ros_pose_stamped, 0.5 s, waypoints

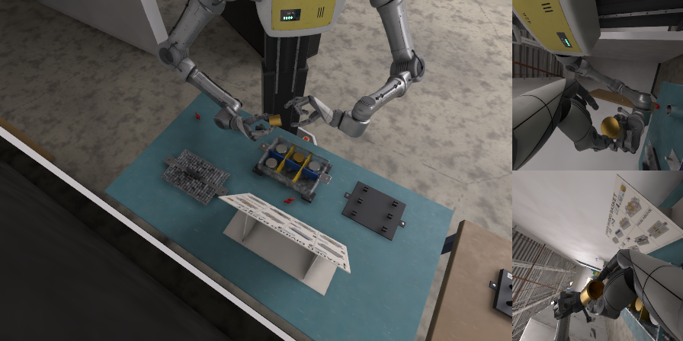R 366 -138 1041, 2 94 35, 100 -2 -2, 23, tips 14 23 134, 16 77 135, 7 48 68, -11 47 60. L 365 -62 1070, 0 -93 -38, 70 27 -66, 37, tips 13 -14 134, 16 -87 135, 7 -47 80, -11 -43 71. Base. Camera 1017 -242 1843, -49 3 -87, 11 99 -3
right_pose: {position: {x: 0.3659, y: -0.1381, z: 1.0410}, orientation: {x: -0.412, y: -0.394, z: -0.583, w: 0.580}}
right_gripper: {position: 0.0234}
right_thumb: {thumb_x: 0.0140, thumb_y: 0.0229, thumb_z: 0.1340}
right_index: {index_x: 0.0155, index_y: 0.0769, index_z: 0.1352}
right_middle: {middle_x: 0.0068, middle_y: 0.0482, middle_z: 0.0679}
right_ring: {ring_x: -0.0109, ring_y: 0.0469, ring_z: 0.0602}
left_pose: {position: {x: 0.3647, y: -0.0616, z: 1.0698}, orientation: {x: 0.316, y: 0.768, z: -0.515, w: 0.214}}
left_gripper: {position: 0.0371}
left_thumb: {thumb_x: 0.0126, thumb_y: -0.0139, thumb_z: 0.1339}
left_index: {index_x: 0.0163, index_y: -0.0869, index_z: 0.1354}
left_middle: {middle_x: 0.0071, middle_y: -0.0474, middle_z: 0.0804}
left_ring: {ring_x: -0.0106, ring_y: -0.0430, ring_z: 0.0708}
base: {forward: 0.0000, left: 0.0000, turn_left: 0.000}

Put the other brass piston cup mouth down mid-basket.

right_pose: {position: {x: 0.3644, y: -0.1250, z: 1.0438}, orientation: {x: -0.396, y: -0.394, z: -0.585, w: 0.588}}
right_gripper: {position: 0.0079}
right_thumb: {thumb_x: 0.0150, thumb_y: 0.0589, thumb_z: 0.1220}
right_index: {index_x: 0.0219, index_y: 0.0415, index_z: 0.1214}
right_middle: {middle_x: 0.0068, middle_y: 0.0475, middle_z: 0.0684}
right_ring: {ring_x: -0.0109, ring_y: 0.0463, ring_z: 0.0603}
left_pose: {position: {x: 0.3646, y: -0.0709, z: 1.0667}, orientation: {x: 0.316, y: 0.767, z: -0.516, w: 0.213}}
left_gripper: {position: 0.0367}
left_thumb: {thumb_x: 0.0125, thumb_y: -0.0148, thumb_z: 0.1339}
left_index: {index_x: 0.0159, index_y: -0.0862, index_z: 0.1355}
left_middle: {middle_x: 0.0072, middle_y: -0.0474, middle_z: 0.0800}
left_ring: {ring_x: -0.0106, ring_y: -0.0432, ring_z: 0.0705}
base: {forward: 0.0001, left: 0.0000, turn_left: 0.000}
